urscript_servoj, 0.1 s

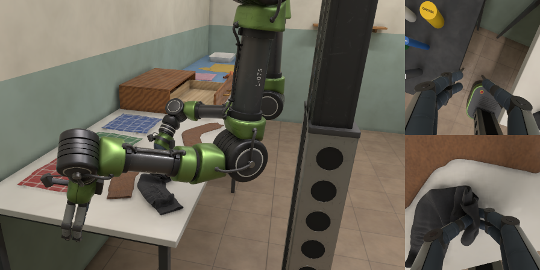R joints 3 -11 95 43 -74 99, 416 -161 30, 2 5 -100, -35 -93 -6, 0, tips 0 -7 142, 12 9 144, -12 9 144. L joints 36 -3 109 43 -106 77, 433 373 150, 20 6 -98, 26 -97 0, 34, tips 0 26 145, 12 -25 147, -12 -25 147. Torso joints 751. Base. Camera 21 938 642, 20 -91 -37, -97 -23 3
servoj([0.0583, -0.1851, 1.6642, 0.7459, -1.2930, 1.7291]) # right
rq_move(255) # right
set_thumb([0.000, -0.007, 0.142]) # right
set_index([0.012, 0.009, 0.144]) # right
set_middle([-0.012, 0.009, 0.144]) # right
servoj([0.6248, -0.0609, 1.8938, 0.7513, -1.8416, 1.3371]) # left
rq_move(187) # left
set_thumb([0.000, 0.026, 0.145]) # left
set_index([0.012, -0.025, 0.147]) # left
set_middle([-0.012, -0.025, 0.147]) # left
set_torso([0.751])
set_base([0.000, 0.000, 0.0000])

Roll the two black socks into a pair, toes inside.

servoj([-0.0334, -0.1667, 1.7015, 0.5793, -1.3302, 1.8451]) # right
set_thumb([0.000, 0.015, 0.129]) # right
set_index([0.012, -0.008, 0.135]) # right
set_middle([-0.012, -0.009, 0.135]) # right
rq_move(186) # left
